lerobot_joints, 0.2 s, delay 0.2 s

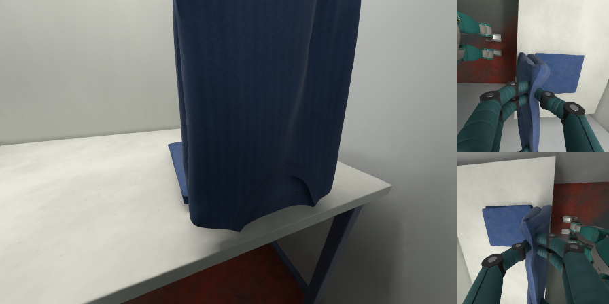R joints 114 88 -60 118 114 -103 -121, 386 -258 1171, 18 0 -98, -98 -5 -18, 2, tips 0 -8 145, 12 10 146, -12 11 146. L joints 142 30 -82 87 -61 88 90, 375 -102 1169, 18 0 -98, 98 4 18, 2, tips 0 8 144, 12 -11 146, -12 -11 146. Torso joints 458. Base. Head -22 24. Camera 192 -35 1038, 85 -34 -41, -38 -93 0
{"right_j1.pos": 114.1, "right_j2.pos": 87.5, "right_j3.pos": -59.6, "right_j4.pos": 117.9, "right_j5.pos": 113.9, "right_j6.pos": -103.4, "right_j7.pos": -121.5, "right_grip.pos": 1, "right_thumb_x.pos": 0.0, "right_thumb_y.pos": -8.4, "right_thumb_z.pos": 145.2, "right_index_x.pos": 11.5, "right_index_y.pos": 10.0, "right_index_z.pos": 145.9, "right_middle_x.pos": -11.5, "right_middle_y.pos": 10.8, "right_middle_z.pos": 146.2, "left_j1.pos": 142.5, "left_j2.pos": 29.6, "left_j3.pos": -82.0, "left_j4.pos": 87.3, "left_j5.pos": -61.3, "left_j6.pos": 88.4, "left_j7.pos": 90.2, "left_grip.pos": 2, "left_thumb_x.pos": 0.0, "left_thumb_y.pos": 8.4, "left_thumb_z.pos": 144.5, "left_index_x.pos": 11.5, "left_index_y.pos": -11.1, "left_index_z.pos": 145.6, "left_middle_x.pos": -11.5, "left_middle_y.pos": -10.6, "left_middle_z.pos": 145.9, "t1.pos": 458.2, "forward.pos": 0.0, "left.pos": 0.0, "turn_left.pos": 0.0, "pan.pos": -22.1, "tilt.pos": 24.0}

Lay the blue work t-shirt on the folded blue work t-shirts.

{"right_j1.pos": 110.8, "right_j2.pos": 85.6, "right_j3.pos": -61.1, "right_j4.pos": 115.9, "right_j5.pos": 110.9, "right_j6.pos": -101.6, "right_j7.pos": -123.2, "right_grip.pos": 0, "right_thumb_x.pos": 0.0, "right_thumb_y.pos": 20.0, "right_thumb_z.pos": 128.0, "right_index_x.pos": 11.5, "right_index_y.pos": -10.9, "right_index_z.pos": 135.7, "right_middle_x.pos": -11.5, "right_middle_y.pos": -11.6, "right_middle_z.pos": 135.4, "left_j1.pos": 139.4, "left_j2.pos": 28.6, "left_j3.pos": -83.4, "left_j4.pos": 85.3, "left_j5.pos": -62.8, "left_j6.pos": 87.2, "left_j7.pos": 87.9, "left_grip.pos": 0, "left_thumb_x.pos": 0.0, "left_thumb_y.pos": -18.4, "left_thumb_z.pos": 128.1, "left_index_x.pos": 11.5, "left_index_y.pos": 8.8, "left_index_z.pos": 135.9, "left_middle_x.pos": -11.5, "left_middle_y.pos": 10.7, "left_middle_z.pos": 135.1, "t1.pos": 458.2, "forward.pos": -0.1, "left.pos": -0.1, "turn_left.pos": 0.0, "pan.pos": -22.0, "tilt.pos": 24.0}
